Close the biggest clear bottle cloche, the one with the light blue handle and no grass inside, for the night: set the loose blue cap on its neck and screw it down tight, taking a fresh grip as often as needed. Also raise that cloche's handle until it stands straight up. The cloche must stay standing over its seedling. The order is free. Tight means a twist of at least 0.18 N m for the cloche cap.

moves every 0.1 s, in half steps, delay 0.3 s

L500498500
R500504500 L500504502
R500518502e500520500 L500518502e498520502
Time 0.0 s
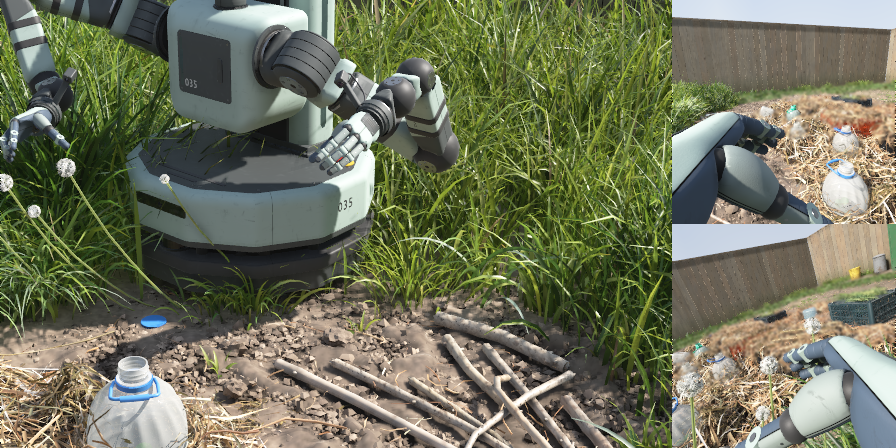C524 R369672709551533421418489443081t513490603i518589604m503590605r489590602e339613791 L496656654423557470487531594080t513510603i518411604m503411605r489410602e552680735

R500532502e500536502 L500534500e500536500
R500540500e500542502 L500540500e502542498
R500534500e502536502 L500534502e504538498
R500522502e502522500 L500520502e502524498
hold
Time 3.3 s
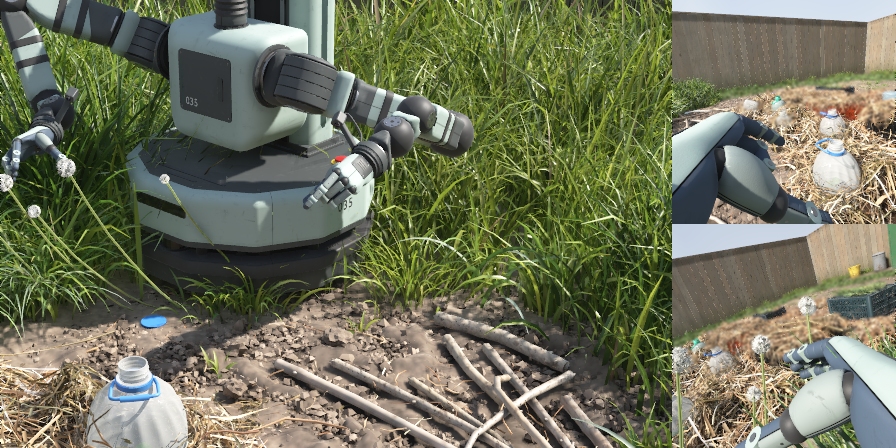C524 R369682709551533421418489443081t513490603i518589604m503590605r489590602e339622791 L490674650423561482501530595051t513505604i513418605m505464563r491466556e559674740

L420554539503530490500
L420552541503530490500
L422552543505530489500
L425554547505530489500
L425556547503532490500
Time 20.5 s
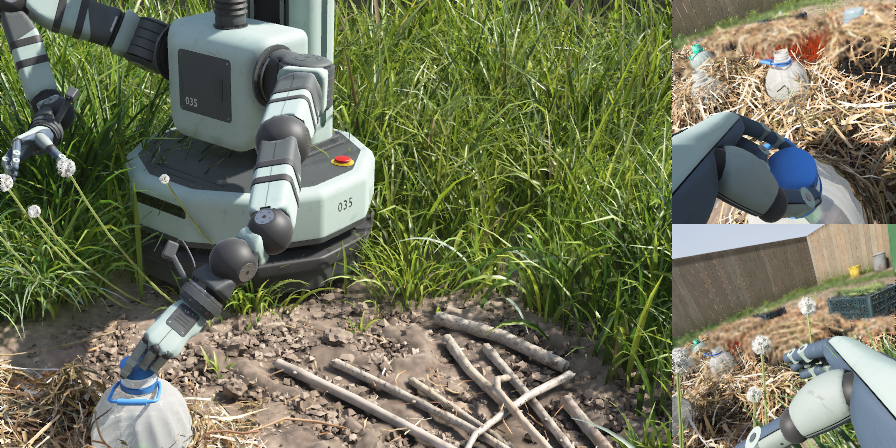C524 R369682709551533421418489443081t513490603i518589604m503590605r489590602e339622792 L433708582443580515526500597029t515488604i516432606m506462552r491463547e483652662

L500492502500484500500t500507500i499494500m500501503r500501502
L500494502500476500500t499509500i498490500m500502506r500501504
L500494502500468500500t498510500i498489500m500502506r500501505
L500498502500456500500i498493500m500500506r500501505
L498498504500446498500t498503500i498498499r500501504
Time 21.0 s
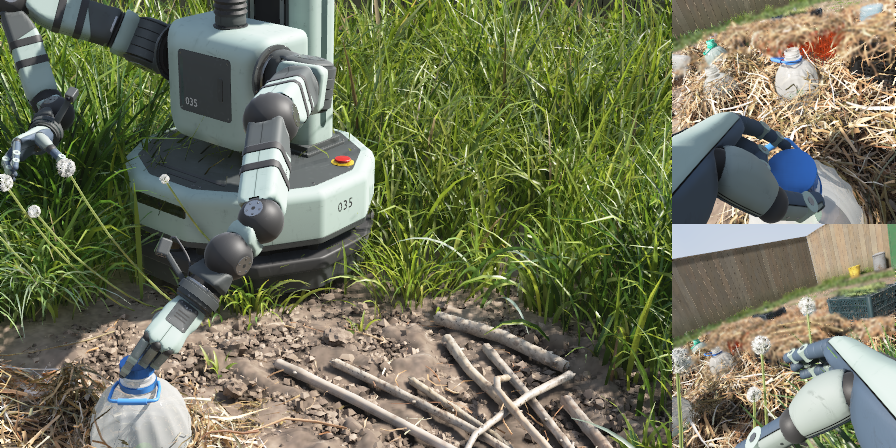C524 R369682709551533421418489443081t513490603i518589604m503590605r489590602e339622792 L433707583442581509516500599035t515493605i516428606m506463554r492464548e478643663

L499498506500444498500i499502499m500499503r500501503
L499498506500442500500r500501502
L498498504500440500500
L496498504500440498500
L498500504500440498500r500500501
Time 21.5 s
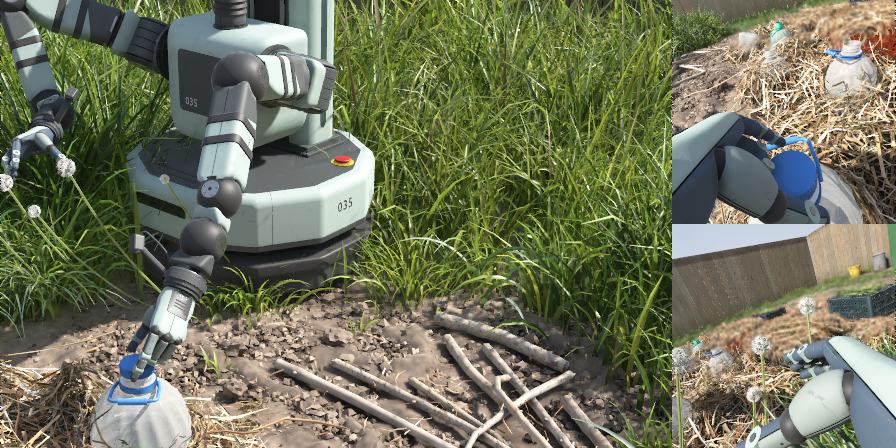C524 R369682709551533421418489443081t513490603i518589604m503590605r489590602e339622792 L433707583443581483471500596047t513501605i513421605m506463562r492466554e465628669

L498500504500440500500
L496498504500440500500
L496498502500442498500
L498498502500444498500
L500498502500446498500
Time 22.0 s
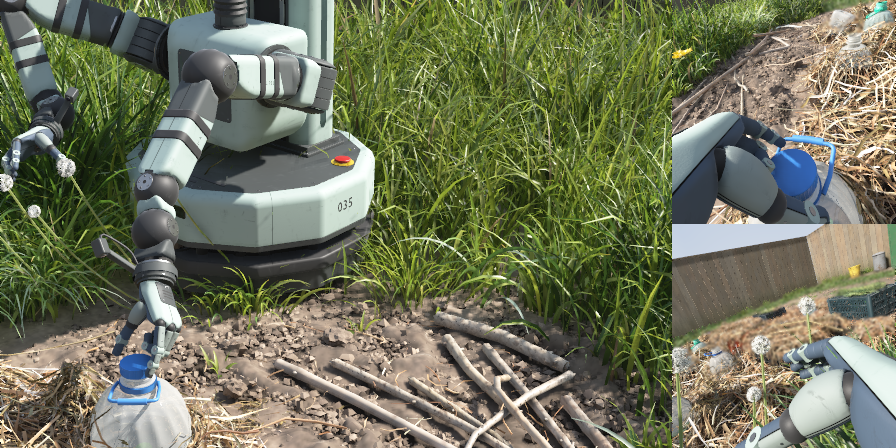C524 R369682709551533421418489443081t513490603i518589604m503590605r489590602e339622792 L433707583461581456425500566047t512501605i513421605m506463562r492466556e452629675

L500500502500458500500e483602510
L496502504500472500500
L496496504
hold
L502496500500500500500
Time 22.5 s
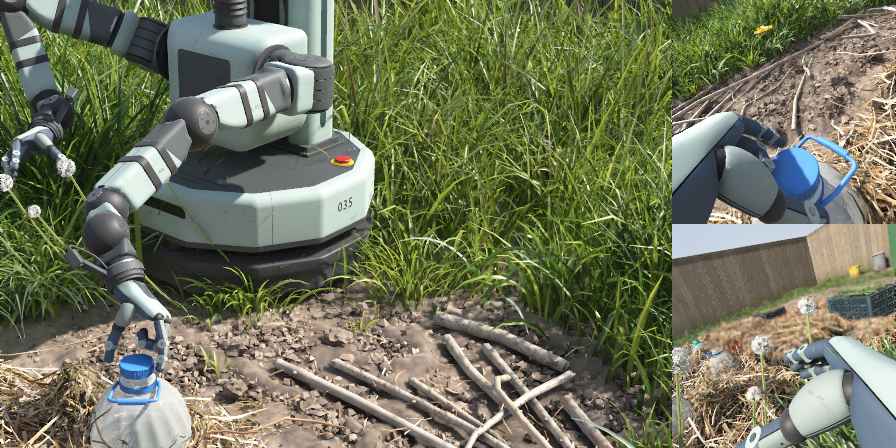C524 R369682709551533421418489443081t513490603i518589604m503590605r489590602e339622792 L433706583485581443403500526047t512501605i513421605m506463562r492466556e443650678

hold
hold
hold
hold
L502498502
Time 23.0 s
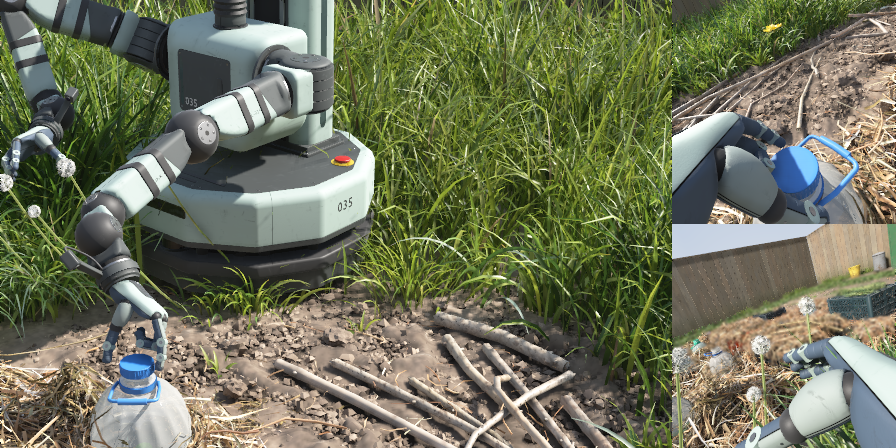C524 R369682709551533420418489443081t513490603i518589604m503590605r489590602e339622792 L433706583487581443403500523047t512501605i513421605m506463562r492466556e443656679

hold
L502496502
hold
hold
hold
L506502499t500497500i500505500
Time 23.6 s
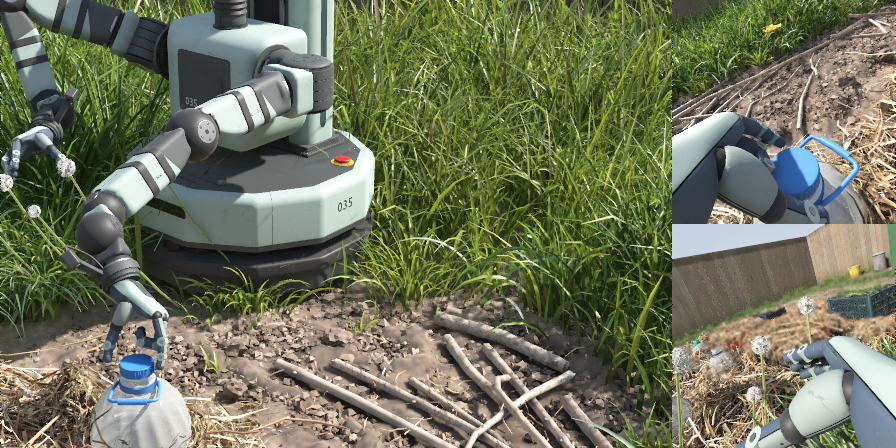C524 R369682709551533421418489443081t513490603i518589604m503590605r489590602e339622792 L433706583487581443403500523047t512501605i513421605m506463562r492466556e443655679

L512504497t500494500i500509500
L510504497t500491500i500511500
Lt500489500i500511500
Lt500490500i500511500
Lt500496500i500505500
Lt501491500i501511499m500500499r500500499
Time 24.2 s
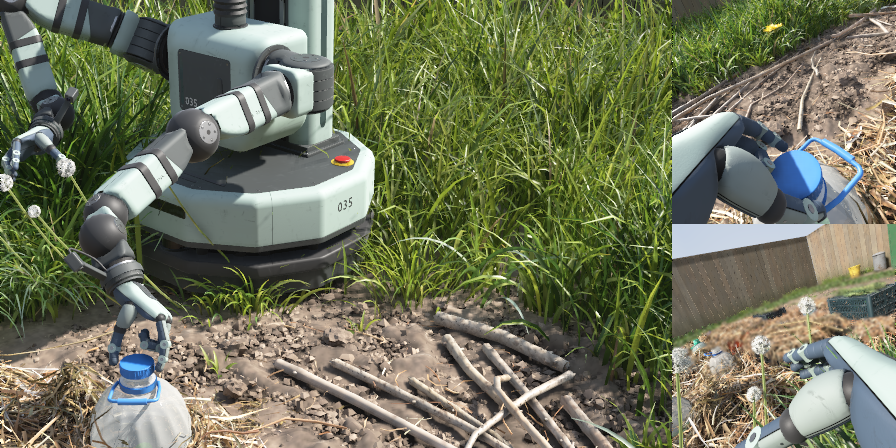C524 R369682709551533421418489443081t513490603i518589604m503590605r489590602e339622792 L434707582487581443403500523037t512496605i513429605m506463562r492466556e444655678

Lt502476496i503524494m500500497r500500497
L502500502t503465491i504533488
L502504504m500500497
L502506504t503464489i502535486m500500497r500500498
L504508504500502500500r500500498
L506512503500510500500t504465490m500500497r500500498
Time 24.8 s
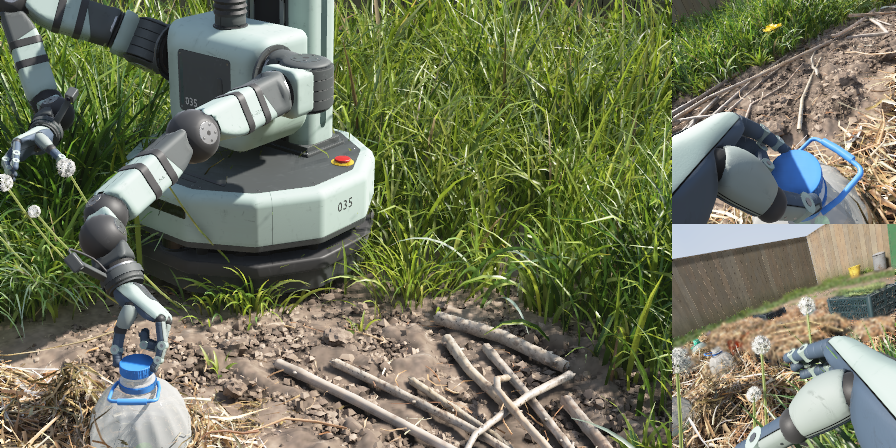C524 R369682709551533421418489443081t513490603i518589604m503590605r489590602e339622792 L434707582487581443403500523029t513491605i516436605m506463560r492466553e444655678

L504514504500518500500
L504514504502528500500t504463489i505534487m500500498r500500498
L504514504504538500500t502463489i505533488m500500498
L502514504504544500500
L502514504502546502500t500463489m500499498r500499498
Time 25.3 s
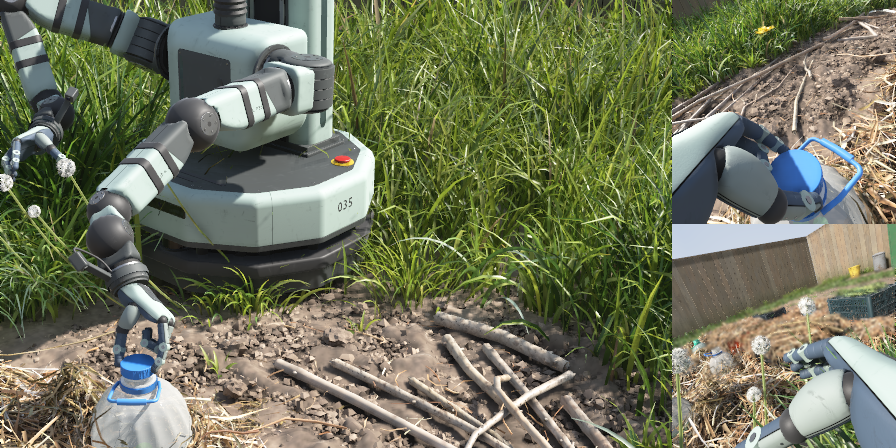C524 R369682709551533420418489443081t513490603i518589604m503590605r489590602e339622792 L435707582483580442404501529029t514491605i512437605m506463555r492466551e444649678

L504512504502548502500
L504512504504550502500t499464490
L504512502504550502500
L504514502502548502500t498464490r500499499
L504514502502548502500e536498482
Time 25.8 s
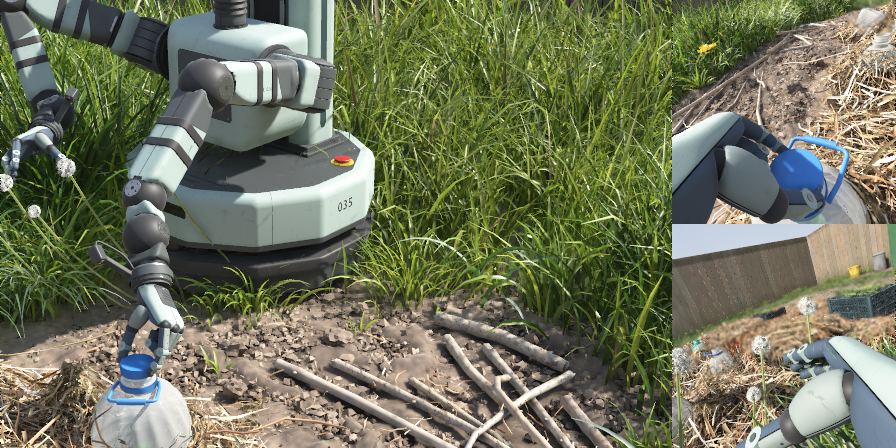C524 R369682709551533420418489443081t513490603i518589604m503590605r489590602e339622792 L435708582463580453423502564029t516491605i512437605m506462553r492465548e451632675

L504514502504548500500
L504514502504550500500
L504514500504548500500
L504514502504536500500t498463489
L504514504502524500500
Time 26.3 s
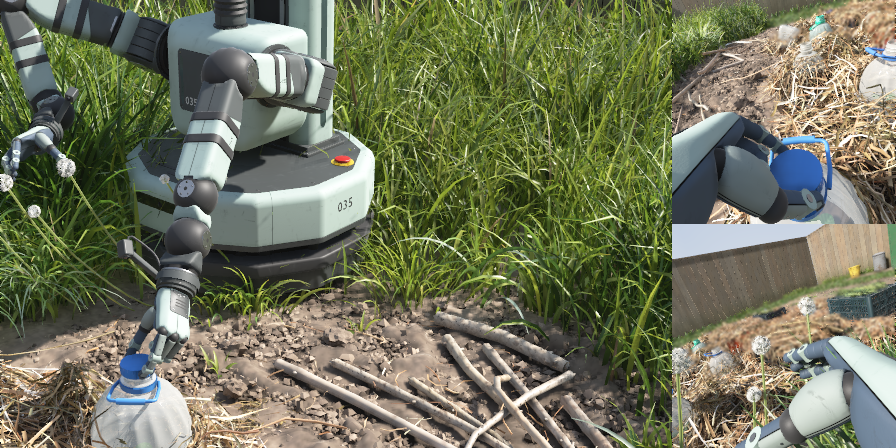C524 R369682709551533420418489443081t513490603i518589604m503590605r489590602e339622792 L434708582446580474458502591029t515491605i512436605m506462553r492464547e462627671

L504514504502518500500
L504514504504516498500
L504514504504516498500t497464489i505534487
L506514503502518500500
L504514502502528500500
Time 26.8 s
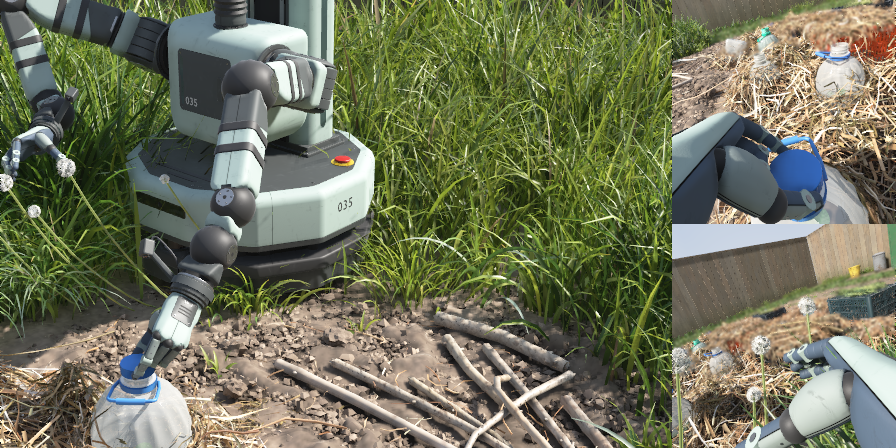C524 R369682709551533420418489443081t513490603i518589604m503590605r489590602e339622792 L434708582441580491487502599029t515491605i512436605m506462553r492464547e470631667

L502514500502538498500
L502514502502538498500
L504514502502530498500
L506514503500518498500t500464490
hold
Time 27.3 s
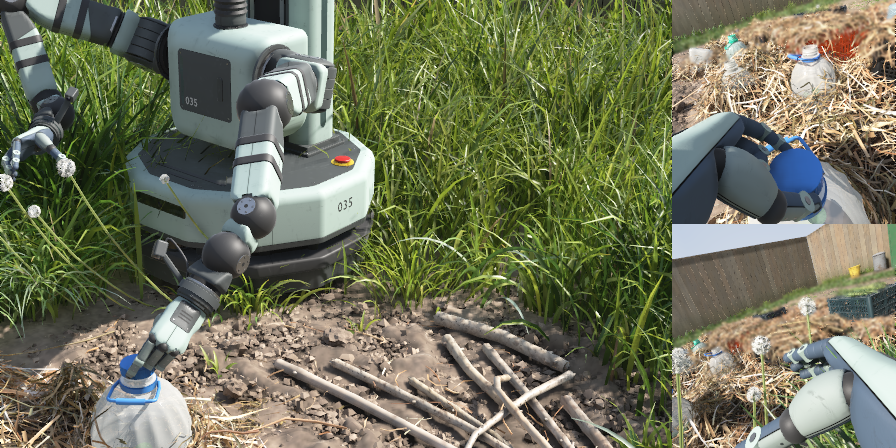C524 R369682709551533420418489443081t513490603i518589604m503590605r489590602e339622792 L434709582441580505510501600029t513491604i516436605m506462553r492464547e476640664

hold
L504514504
Lt500472494i500527492
L503508506t500490499i500510498
L503504506502498498500t500501500i501500500
L500502504i501500500
